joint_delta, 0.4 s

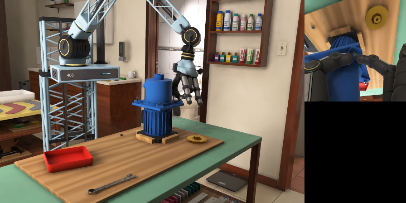R joints -22 41 11 94 -20 53 46, 679 304 996, -1 -18 -98, 100 -4 0, 6, tips 0 -17 158, 30 112 167, 0 12 160, -30 115 165. Torso joints 566. Base. Camera 1687 -441 1240, -84 50 -21, 51 86 2

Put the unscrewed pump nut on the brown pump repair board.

R501494501499503507498494t500507497i500500499m500491495r500494504 B500500500
